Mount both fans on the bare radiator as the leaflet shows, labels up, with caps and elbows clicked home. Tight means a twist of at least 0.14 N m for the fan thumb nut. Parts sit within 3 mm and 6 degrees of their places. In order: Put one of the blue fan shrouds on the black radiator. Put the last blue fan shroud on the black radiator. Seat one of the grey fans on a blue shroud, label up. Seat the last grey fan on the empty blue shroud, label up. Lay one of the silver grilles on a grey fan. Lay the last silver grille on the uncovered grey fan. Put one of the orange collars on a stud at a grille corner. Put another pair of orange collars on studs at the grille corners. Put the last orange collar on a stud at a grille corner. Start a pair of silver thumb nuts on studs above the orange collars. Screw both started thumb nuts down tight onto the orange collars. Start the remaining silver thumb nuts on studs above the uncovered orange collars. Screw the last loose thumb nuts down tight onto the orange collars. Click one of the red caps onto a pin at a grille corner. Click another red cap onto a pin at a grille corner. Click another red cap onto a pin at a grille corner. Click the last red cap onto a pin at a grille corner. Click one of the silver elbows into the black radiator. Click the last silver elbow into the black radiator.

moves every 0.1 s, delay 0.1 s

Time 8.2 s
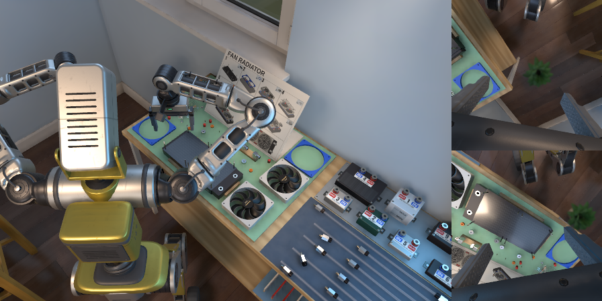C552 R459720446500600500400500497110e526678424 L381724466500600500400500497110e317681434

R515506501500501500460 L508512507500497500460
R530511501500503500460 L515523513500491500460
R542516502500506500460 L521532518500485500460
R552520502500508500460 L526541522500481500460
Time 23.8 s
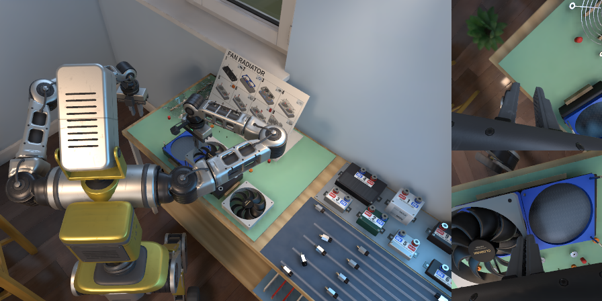C552 R476760458500600500428500569002e538706421 L412760501500600500599500485022e360689453

R501511500
R501511499
R500511500
R500512500
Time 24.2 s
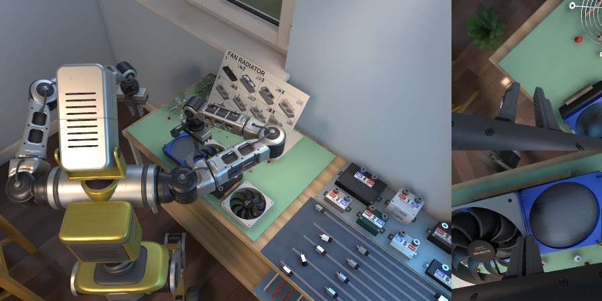C552 R476764459501600499428502569002e537707422 L412760501500600500599500485022e360689453

R501511499
R501508500
R501505500
hold
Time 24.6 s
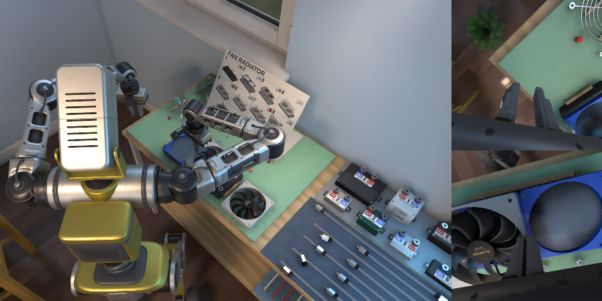C552 R476767459501600499428502569002e537709423 L412760501500600500599500485022e360689453

hold
R500500500
hold
hold
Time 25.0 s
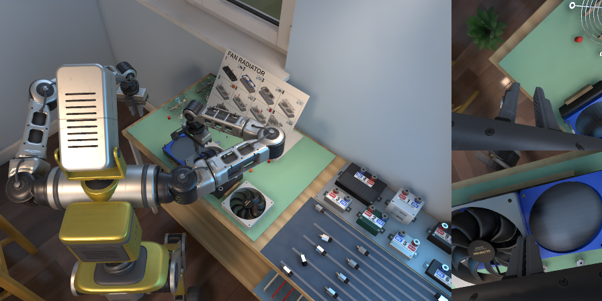C552 R476767459501600499428502569002e537709423 L412760501500600500599500485022e360689453

L500500500
R500500500500500500514
hold
hold
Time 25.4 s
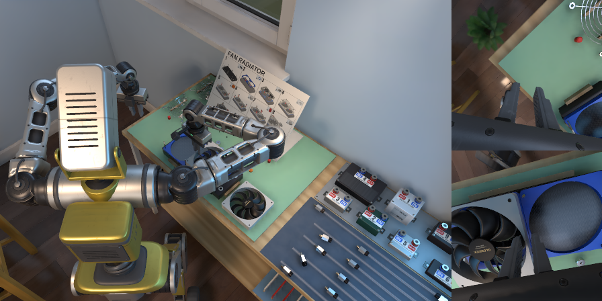C552 R476767459501600499428502569016e537709423 L412760501500600500599500485022e360689453

R500496500
R501491500501500501540
R509488500501500501540
R521489500501500501540
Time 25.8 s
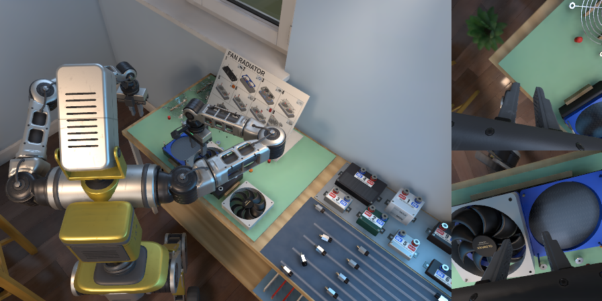C552 R477765459501600499428501569056e538708422 L412760501500600500599500485022e360689453

R533493500501500501538
R541497500501500501500
R542500500
R537501500
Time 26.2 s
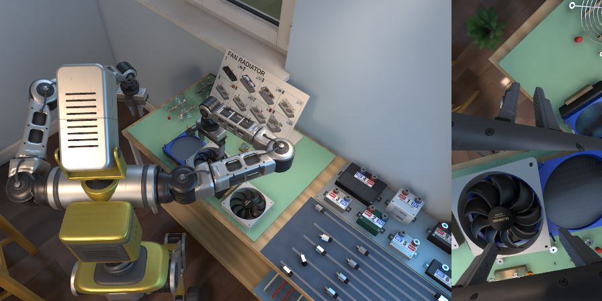C552 R491762459499600501428499569094e543709410 L412760501500600500599500485022e360689453

R525505500500500500500
R512510500
R504515500
R501516500
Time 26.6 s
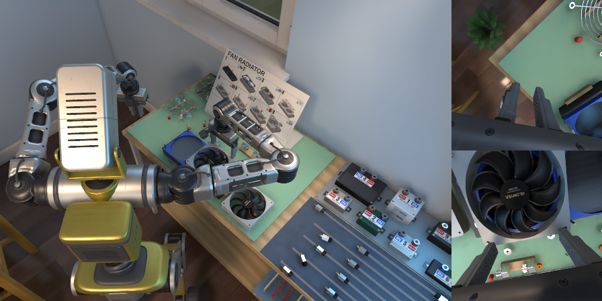C552 R500765459499600501428499569094e545711402 L412760501500600500599500485022e360689453

R500516500
R500522500
R500524499
R500521499
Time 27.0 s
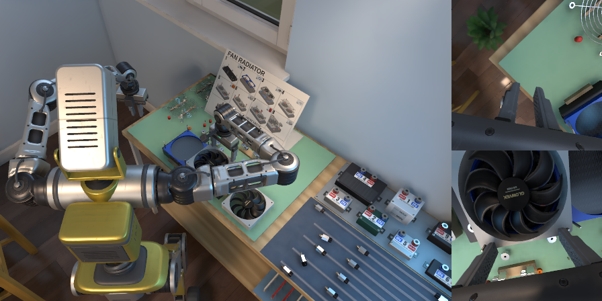C552 R500769459498600503428496569094e546712401 L412759501500600500599500485022e360689453

R500522499
hold
hold
hold
R501517498
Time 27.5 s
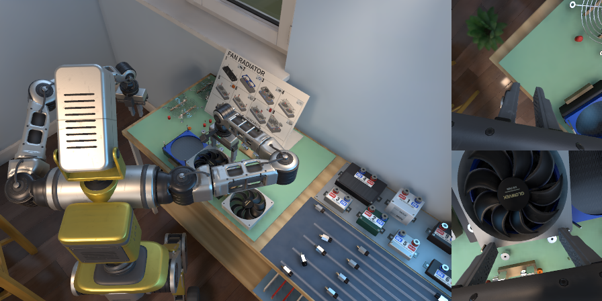C552 R500770459498600502428497569094e545712402 L412760500500600500599500485022e360689453

R501510498
R501499498
R500489498498499498500
R495484499499490498500
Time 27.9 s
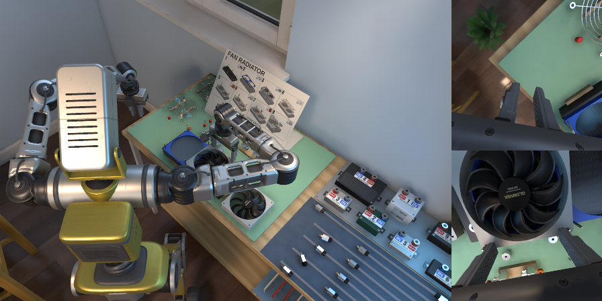C552 R500770459498600501428498569094e545712401 L412760501500600500599500485022e360689453

R488487500500480498500
R482495500500468499500e496494514
R478499500500458500500e494493516
R476500499500453500500
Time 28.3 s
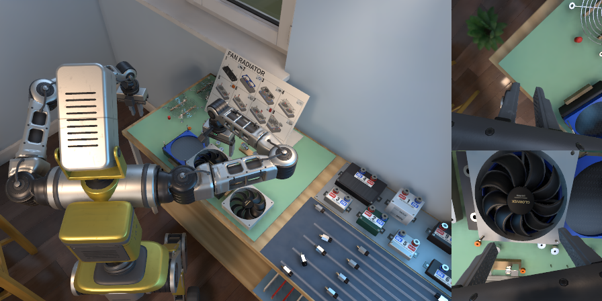C552 R496765459500600500412500547094e545711405 L412759501500600500599500485022e360689453

R475500499500451500500
R475500500500451500500
R475501500500452500500
R478500500500457500500
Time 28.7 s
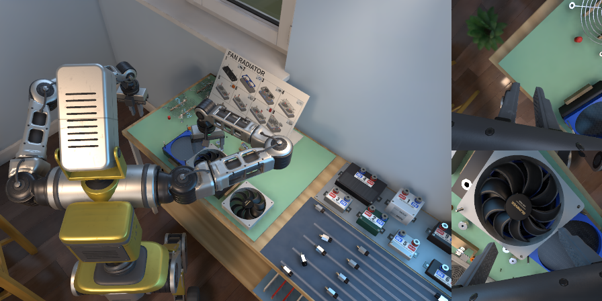C552 R484765458500600500405500470094e542709413 L412759501500600500599500485022e360689453

R482500499500464500500
R488504499500475500500
R493508500500485500500
R496512500
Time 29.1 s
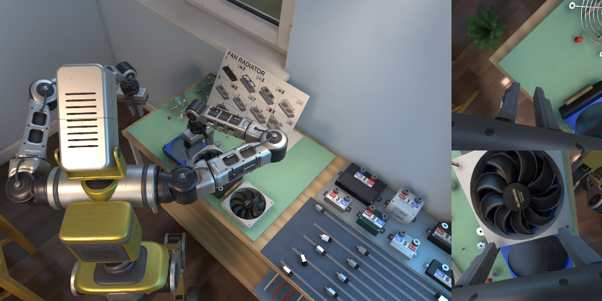C552 R477766458500600500428500430094e539709420 L412760501500600500599500485022e360689453

R499514500
R500515500e499501501
R501515500500500500500
R500513500
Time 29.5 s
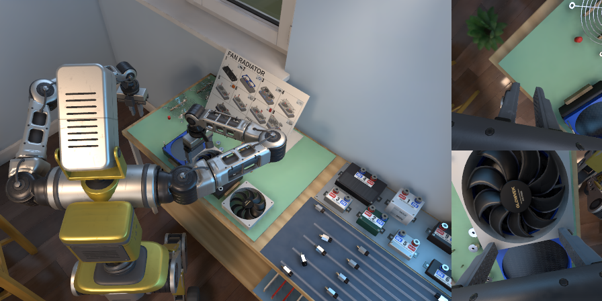C552 R477771458500600500431500428094e538711421 L412759501500600500599500485022e360689453

R500517500
R500518500
hold
hold
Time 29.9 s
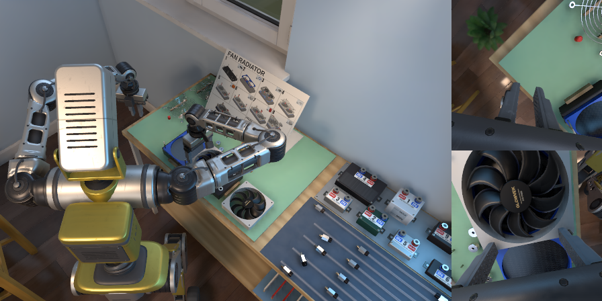C552 R477771458500600500431500428094e538710421 L412759500500600500599500485022e360689453

hold
R500514500500506501500
R500509500500514501500
R501499499500528500500
R501487498500540500500
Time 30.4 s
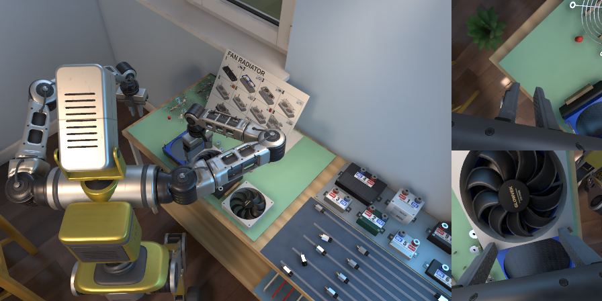C552 R477771458500600500425500433094e538710421 L412760501500600500599500485022e360689453

R500476500501546501500
R499472500501544501460
R500479500500533500460e500490499
R500487500500521500460
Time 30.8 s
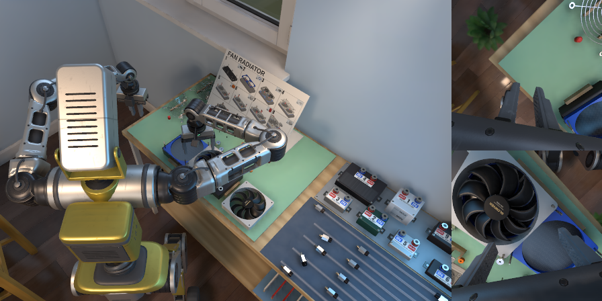C552 R477763458500600500401500487082e538709420 L412759501500600500599500485022e360689453

R500494500500511500473
hold
hold
hold
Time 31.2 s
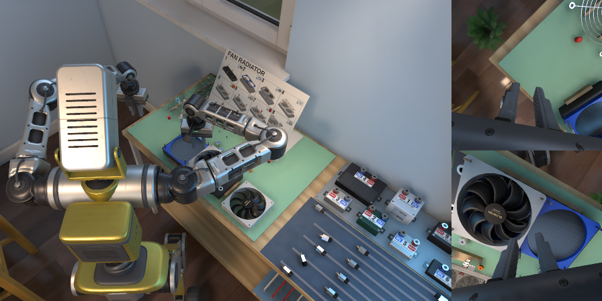C552 R477759458500600500400500508027e538707420 L412760501500600500599500485022e360689453

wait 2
B500500498
B500500493
B500500486
B500500478
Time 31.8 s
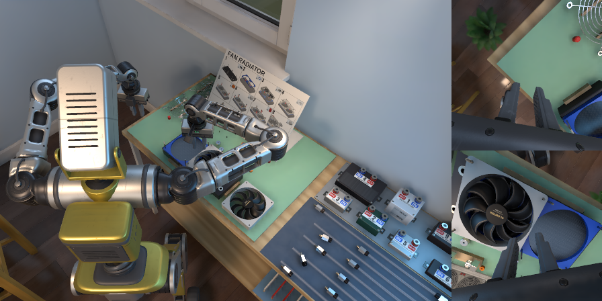C552 R478759457500600500400500509027e539707419 L414760501500600500599500483022e360689454

B500500471
L501500500 B500500463
B500500456
R501501499 B500500450
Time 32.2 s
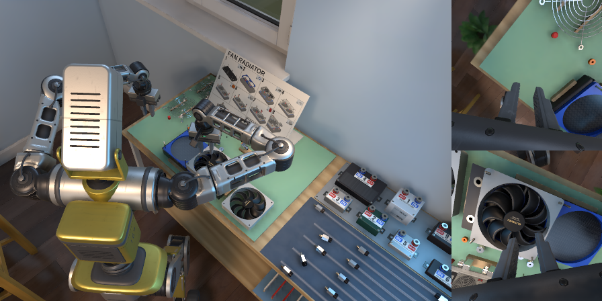C552 R486759451500600500402500518027e542707409 L426760501500600500597500474022e367689458

B500500444
B500500438
L501500500 B500500433
B500500429
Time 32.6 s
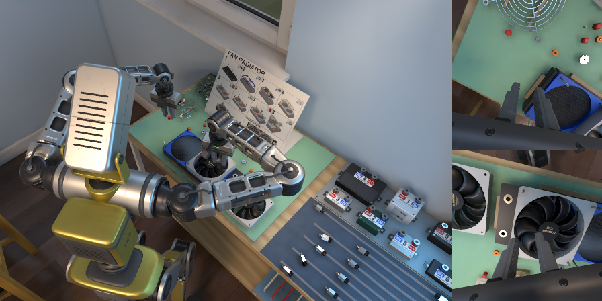C552 R498760438500600500406500535027e547707388 L448760497500600500591500458022e382689465

B500500425
B500500421
B500500418
B500500416
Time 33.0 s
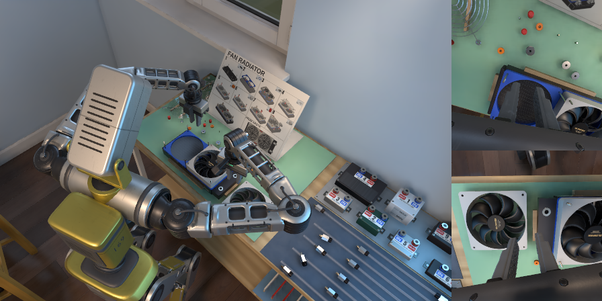C552 R511760418500600500416500555027e547707359 L476760487500600500579500439022e404689470

B500500415
B500500414
R500500499 B500500414
B500500415
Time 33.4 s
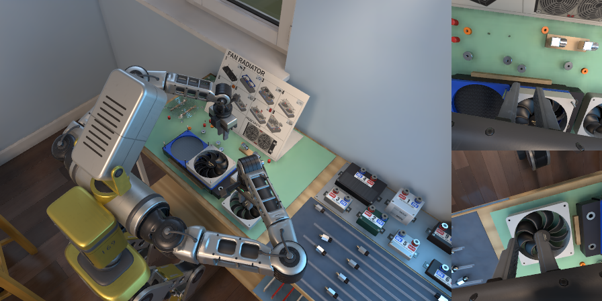C552 R520760393500600500433500574027e540707327 L503760469500600500561500421022e429689471

B500500417
B500500419
B500500421
B500500424
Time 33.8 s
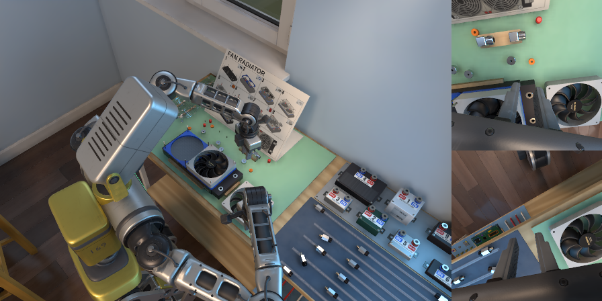C552 R522760367500600500453500588027e525707298 L524760445500600500540500408022e453689465

B500500429
B500500434
B500500439
R501500501 B500500444
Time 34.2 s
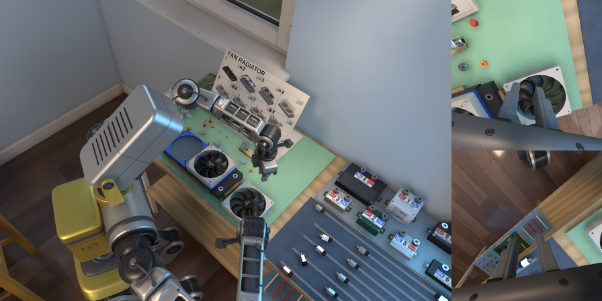C552 R519760346500600500472500596027e507707277 L537760422500600500520500402022e472689455

B500500450
B500500456
B500500463
L499500501 B500500471
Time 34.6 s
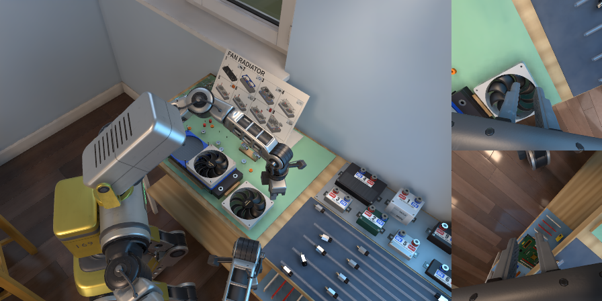C552 R515760332500600500486500599027e492707265 L543760404500600500506500400022e484689446

B500500479
B500500486
R500500501 L500500501
hold
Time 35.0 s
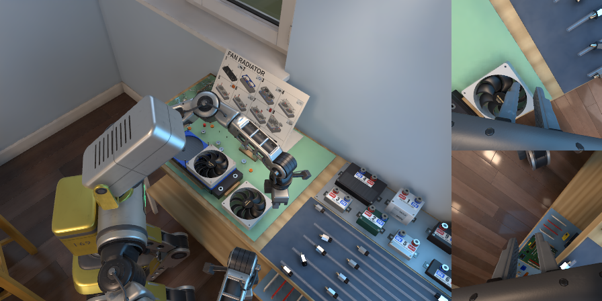C552 R512760326500600500492500600027e484707260 L544760397500600500500500400022e489689441

hold
hold
hold
L498502504500503500500
L496505510500507500494
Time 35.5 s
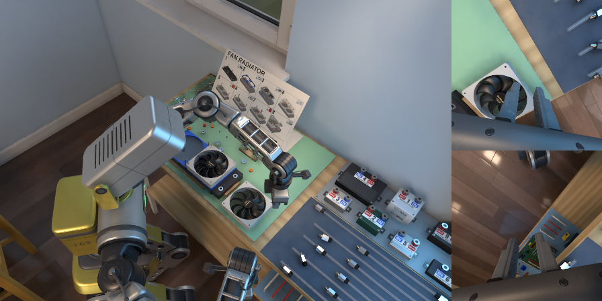C552 R512760326500600500492500600027e485707260 L544760397500600500500500400022e489689442

L493510518500515500500
L490514526500524500500
L487518534500533500500
L485520538500537500500
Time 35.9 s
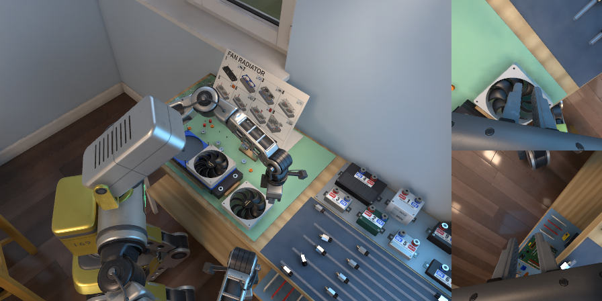C552 R512760326500600500492500600027e485707260 L541763404500600500479500402016e487690449

L486521535500535500500
L489520529500528500500
L493517519500517501500
L496512510501508500500
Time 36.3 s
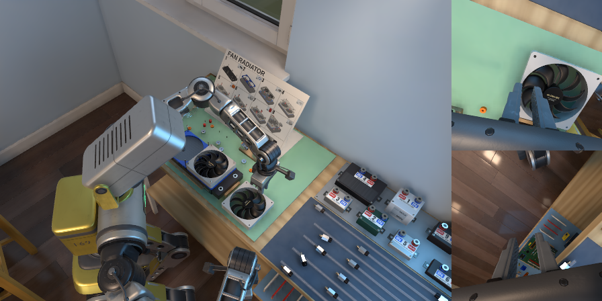C552 R512760326500600500492500600027e485707260 L536772419500600500436500423016e483694463

L498507503
L499502501500500500500
L500500500
hold
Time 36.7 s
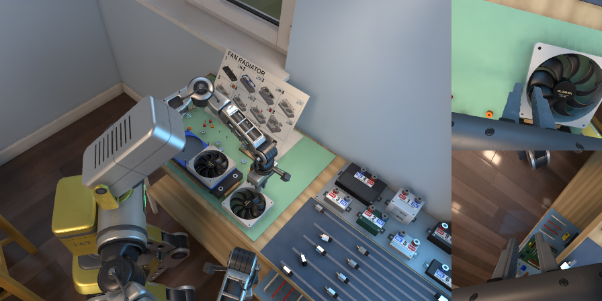C552 R512760326500600500492500600027e484707260 L534775421500600500430501428016e482696465

hold
hold
L500503500
L500507500
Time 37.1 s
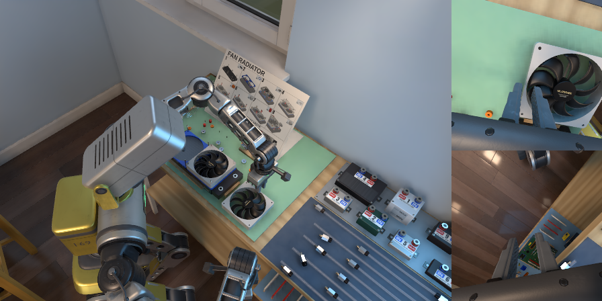C552 R512760326500600500492500600027e485707260 L534775421500600500431500428016e482696465

L500512500
L501514500
L500513500
L500510500
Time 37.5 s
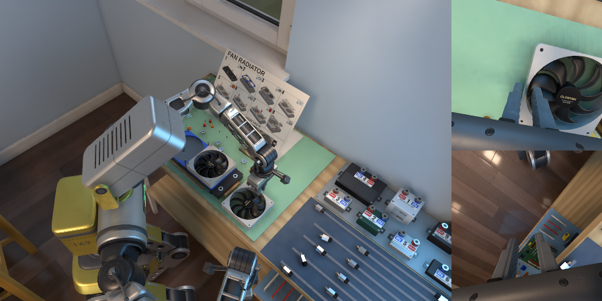C552 R512760326500600500492500600027e485707260 L535780421500600500431500428016e483698465

hold
hold
L500500500
L500500500500500500484
hold
